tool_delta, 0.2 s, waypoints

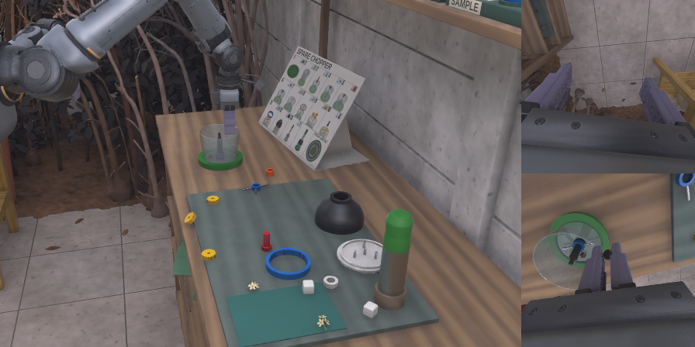R -88 582 1451, -1 100 -1, 11 0 -99, 13. L -656 576 1734, 0 100 0, -100 0 3, 94. Base. Camera 716, 0 45 89, 100 0 0

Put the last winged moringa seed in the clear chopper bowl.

R503432506501500499497 L500500500500500500500 B500500500
